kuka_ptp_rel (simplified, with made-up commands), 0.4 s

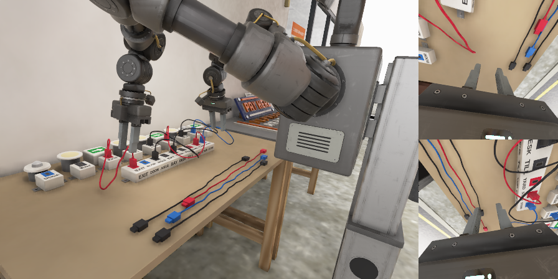R joints 123 -5 -119 105 -67 28 104, 447 -58 172, 1 -25 -97, 100 1 1, 34. L joints 125 39 -128 113 -73 15 68, 488 346 173, 1 14 -99, -100 0 -1, 34. Torso joints 747. Base. Camera -56 756 400, 53 -80 -28, -82 -57 7

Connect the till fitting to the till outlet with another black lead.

R: PTP_REL {A1 -3.25, A2 -3.51, A3 -7.50, A4 8.42, A5 -4.09, A6 -2.93, A7 5.76}
L: PTP_REL {A1 -3.36, A2 -7.65, A3 -6.56, A4 14.56, A5 -3.70, A6 -10.26, A7 18.81}
SET_torso({t1 -0.9})
